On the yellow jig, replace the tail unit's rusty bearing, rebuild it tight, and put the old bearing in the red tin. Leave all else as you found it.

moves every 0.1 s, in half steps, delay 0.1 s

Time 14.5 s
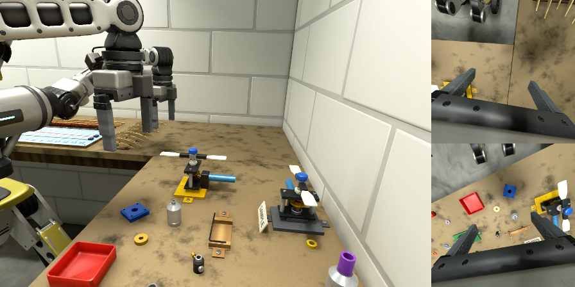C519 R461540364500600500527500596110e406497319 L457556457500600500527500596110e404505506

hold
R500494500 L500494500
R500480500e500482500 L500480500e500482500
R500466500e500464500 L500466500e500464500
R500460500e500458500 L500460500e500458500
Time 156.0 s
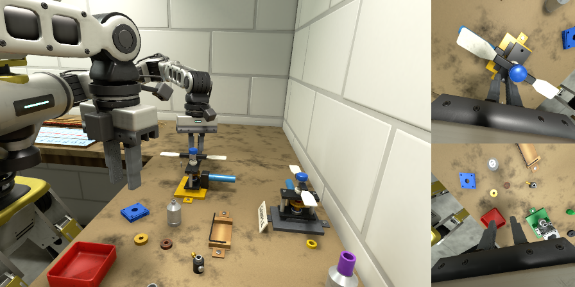C519 R467550339500600500589500455029e421494283 L489571415499600491404496473012e450511481

hold
hold
L500500500500500500488
hold
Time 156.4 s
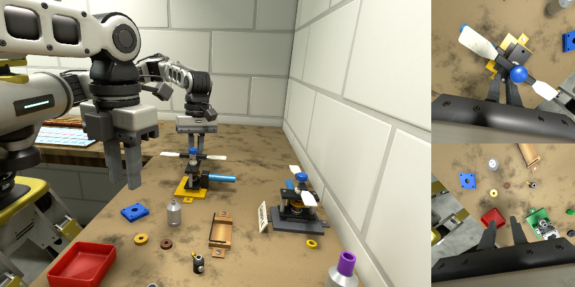C519 R467550339500600500589500455029e421494283 L489571415499600491404496471012e450511481

hold
hold
L500500500499510498500
L500500500499550496500
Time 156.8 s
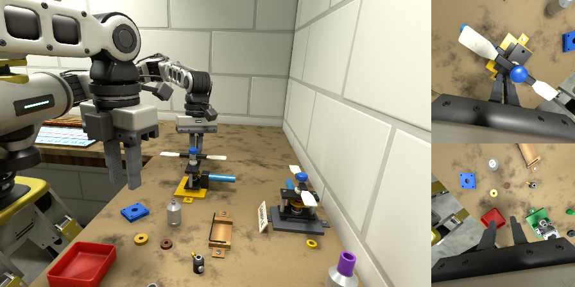C519 R467550339500600500589500455029e421494283 L489571415499600491404496472006e450511481

L500500500499594490500e501508502
L500500500498612488500
L500500500498616488500
L500500500498618488500e501510502
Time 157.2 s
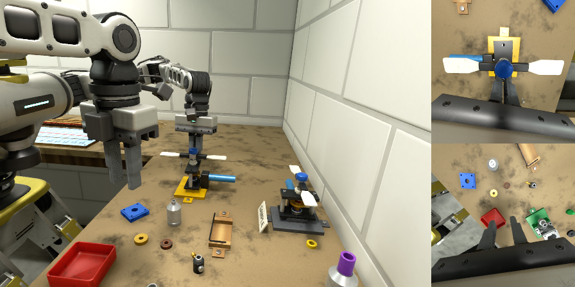C519 R467550339500600500589500455029e421494283 L489571415499600490409503540006e450513481

L500500500498618488500
L500500500498616488500
L500500500498616488500e501508502
L500500500498618488500
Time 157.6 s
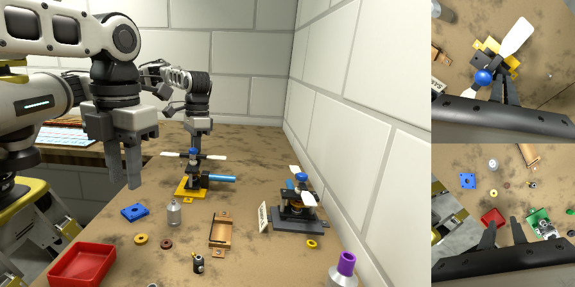C519 R467550339500600500589500455029e421494283 L489571415499600491475509596005e451516482

L500500500498618488500
L500500500498616488500e500510503
L500500500498616488500
L500500500498618488500e502506499
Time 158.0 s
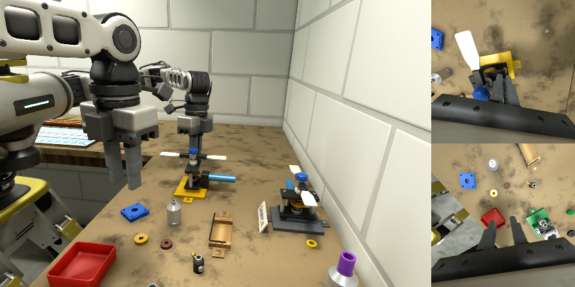C519 R467550339500600500589500455029e421494283 L489571415499600490560508579005e451518482

L500500500498618488500
L500500500498616488500
L500500500498616488500e502504499
L500500500498618488500
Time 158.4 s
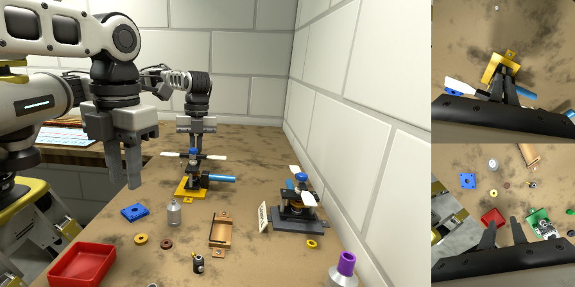C519 R467550339500600500589500455029e421494283 L489571415499600490600501502005e451520482

L500502500498618488500
L500502500498616488500
L500502500498616488500e502506499
L500502500498618488500
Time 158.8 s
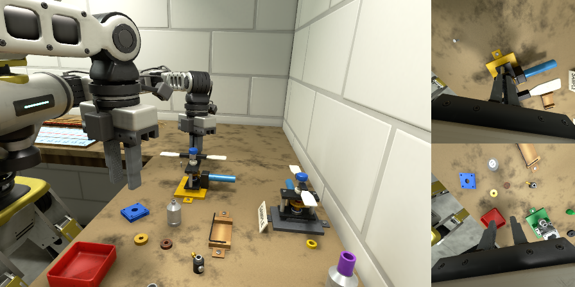C519 R467550339500600500589500455029e421494283 L489571415498600490564493424005e452522482

L500502500498618488500
L500502500498616488500e500502500
L500502500498616488500
L500502500498618488500
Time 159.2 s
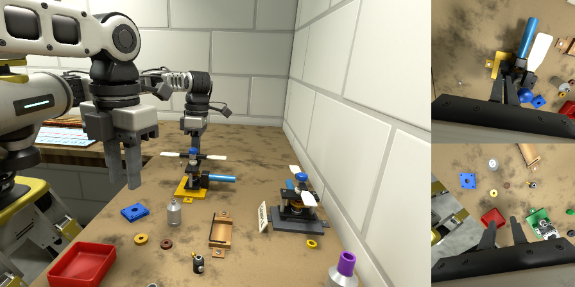C519 R467550339500600500589500455029e421494283 L489571415498600491480491402005e452523482

L500502500497602490510
L500502500499518498507e500500500
L500502500501430507500
L500502500501390510500e498490501
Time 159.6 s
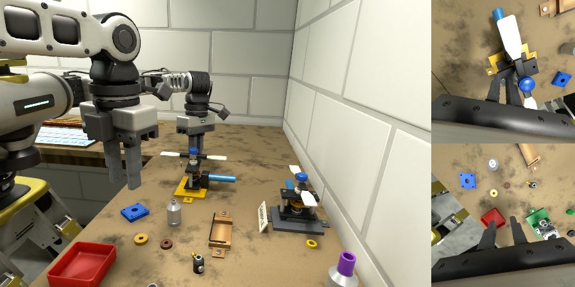C519 R467550339500600500589500455029e421494283 L489571415499600491445491417012e452524482

L498502501502382512500
L498502501502382512500
L500500500502382512500
L500502500502382512500e498492501
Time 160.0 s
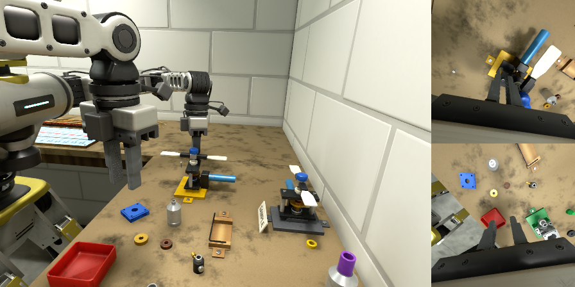C519 R467550339500600500589500455029e421494283 L489571415499600490531491405012e452523482

L500502500502384512500
L500502500500384513500e498492501
L499502498500382513500
L498502501502382512500
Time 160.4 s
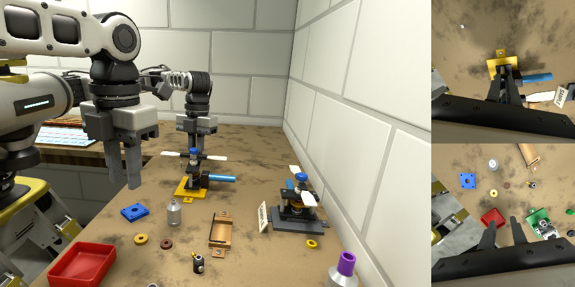C519 R467550339500600500589500455029e421494283 L489571415499600490594498465012e451521482

L500502500502384512500e497490503
L500502500502382512500
L500502500502382512500
L500502500502384512500e497490503
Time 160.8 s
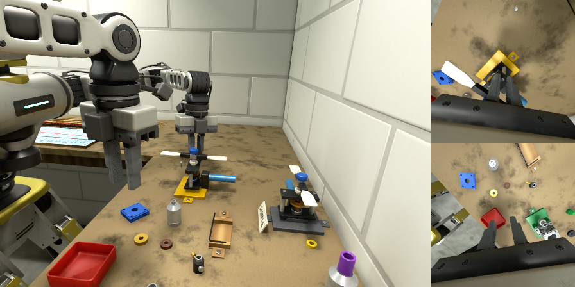C519 R467550339500600500589500455029e421494283 L489571415499600491586506551012e451519482

L498502501502384512500
L498502501500382513500
L500502500500382513500e499488498
L500502500502382512500
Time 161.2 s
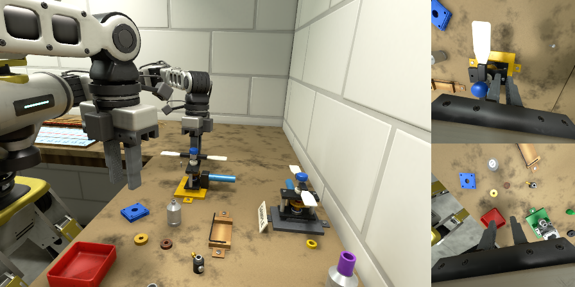C519 R467550339500600500589500455029e421494283 L489571415499600490513510599012e451517482

L500500500502384512500
L498500501502384512500e497488500
L500500500501382510500
L499500498501382510500
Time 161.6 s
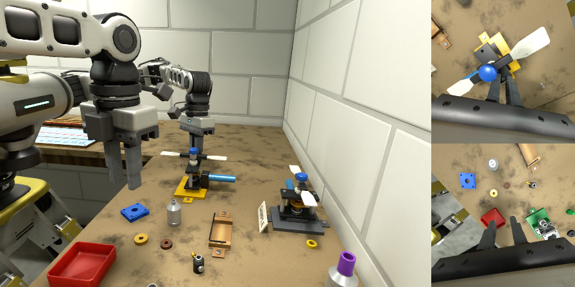C519 R467550339500600500589500455029e421494283 L489571415499600491430506572012e451515481

L499500498502384512500e497488500
L500500500502384512500
L500502500501390510500e499486496
L500502500500432506500
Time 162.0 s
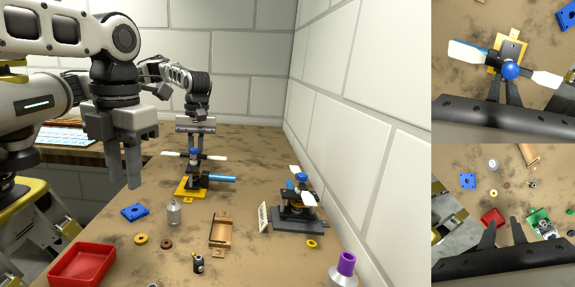C519 R467550339500600500589500455029e421494283 L489571415499600491400498491012e450512481

L500502500500478503500
hold
L500502500500500500500
hold
L500502500500500500488
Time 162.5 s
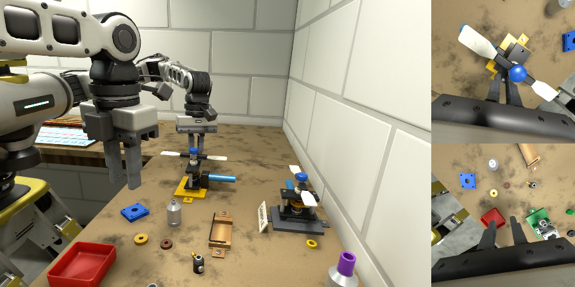C519 R467550339500600500589500455029e421494283 L489571415499600490404496472012e450511481

hold
hold
hold
L500502500500510500500
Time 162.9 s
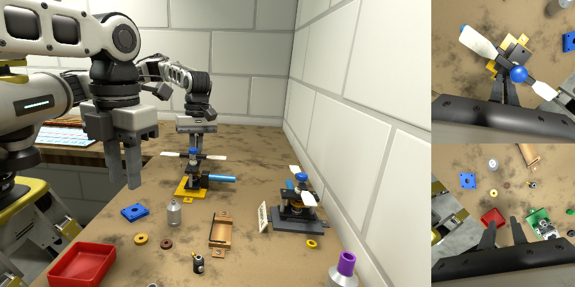C519 R467550339500600500589500455029e421494283 L489571415499600490404496471006e450511481

L500502500499550496500
L500502500499594490500
L500502500498614488500e503510500
L500502500498618488500
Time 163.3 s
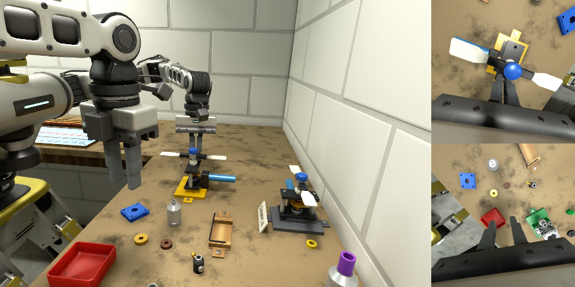C519 R467550339500600500589500455029e421494283 L489571415499600491400500508006e450513481

L501502502498618488500
L501502502498618488500e501510502
L501502502498618488500
L500502500500618487500
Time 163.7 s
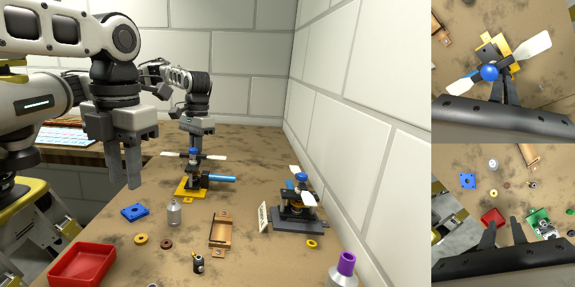C519 R467550339500600500589500455029e421494283 L489571415499600490444507582006e451515481

L500502500498618488500
L500502500498618488500e500508503
L502502499498618488500
L502502499498618488500
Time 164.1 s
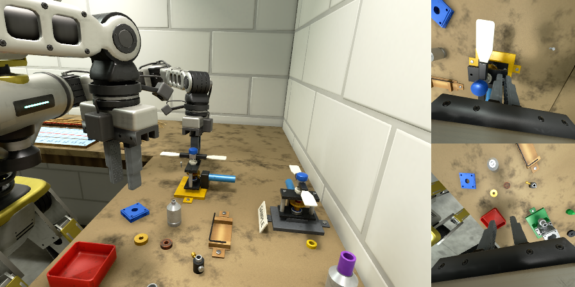C519 R467550339500600500589500455029e421494283 L489571415499600491530509595005e451517482

L502502499497618490500e500508503
L502502499497616490500
L502502499498616488500
L500502500498618488500
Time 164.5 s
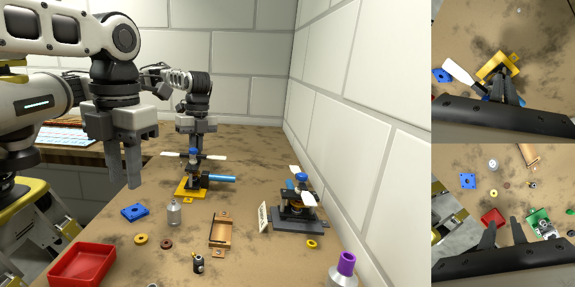C519 R467550339500600500589500455029e421494283 L489571415498600490593505535005e451519482

L500502500498618488500e498506504
L500502500498616488500
L500502500498616488500
L500502500498618488500e502506499
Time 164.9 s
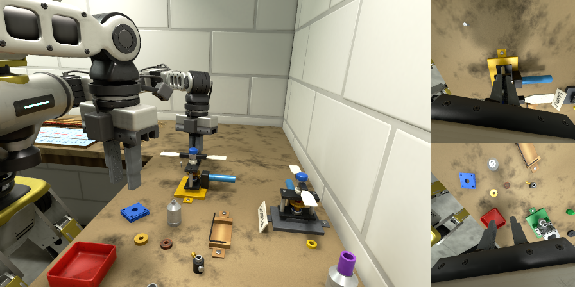C519 R467550339500600500589500455029e421494283 L489571415499600491586497449005e452521482

L500502500498618488500
L500502500498618488500
L500502500498618488500e498506504
L500502500497616490500
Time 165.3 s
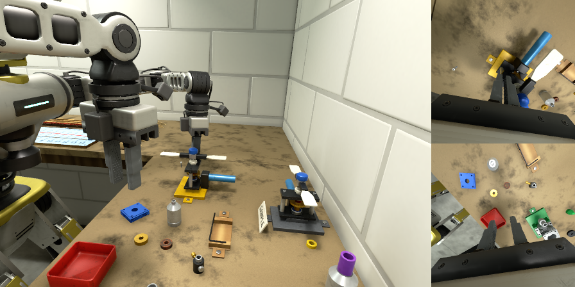C519 R467550339500600500589500455029e421494283 L489571415499600491513491401005e452523481

L500502500497616490500
L500502500498602491510e500502500
L500502500500518497507
L500502500500430506500
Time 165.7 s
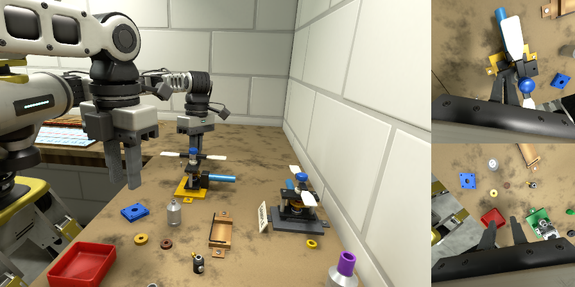C519 R467550339500600500589500455029e421494283 L489571415499600491434492425005e452524481

L500502500501390510500
L500502500502382512500e498494501
L500502500502382512500
L498502501500384513500
